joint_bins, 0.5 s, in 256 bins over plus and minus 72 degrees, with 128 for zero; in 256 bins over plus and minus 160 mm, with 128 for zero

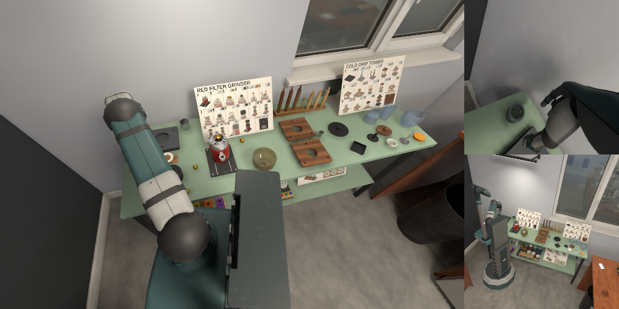R joints 53 66 61 16 -2, 517 -585 110, -3 -1 -100, 63 -78 -1, 44, tips 15 7 124, 15 87 125, 6 43 74. Torso joints 719. Base. Head -86 54. Camera -55 100 861, 4 -58 -81, -100 -7 0

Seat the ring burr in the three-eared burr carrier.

125 153 94 138 132 116 128 128 128 128 128 128 128 128 128 128 128 128 128 128 128
